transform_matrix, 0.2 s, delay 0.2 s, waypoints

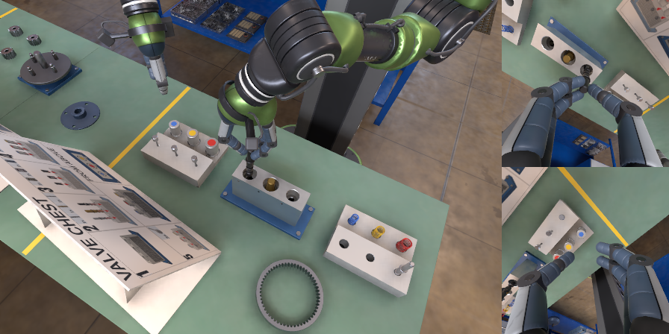R 484 -290 1034, -2 -3 -100, -64 -77 3, 32, tips 0 -25 145, 12 24 147, -12 24 147. L 539 -39 1032, -4 5 -100, 50 -86 -7, 4, tips 0 12 145, 12 -9 147, -12 -9 147. Base. Camera 832 112 1490, -48 -24 -84, -50 87 4
right matrix: 0.770 -0.638 -0.022 0.484 -0.638 -0.769 -0.026 -0.290 0.000 0.034 -0.999 1.034; gripper: 0.032; thumb: 0.000 -0.025 0.145; index: 0.012 0.024 0.147; middle: -0.012 0.024 0.147
left matrix: 0.865 0.500 -0.043 0.539 0.502 -0.864 0.053 -0.039 -0.010 -0.067 -0.998 1.032; gripper: 0.004; thumb: 0.000 0.012 0.145; index: 0.012 -0.009 0.147; middle: -0.012 -0.009 0.147
base: 0.000 0.000 0.000

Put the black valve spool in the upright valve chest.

right matrix: 0.770 -0.638 -0.021 0.484 -0.638 -0.769 -0.027 -0.290 0.001 0.034 -0.999 1.034
left matrix: 0.865 0.500 -0.042 0.539 0.501 -0.864 0.040 -0.037 -0.016 -0.055 -0.998 1.006; gripper: 0.000; thumb: 0.000 0.010 0.145; index: 0.012 -0.008 0.146; middle: -0.012 -0.007 0.146
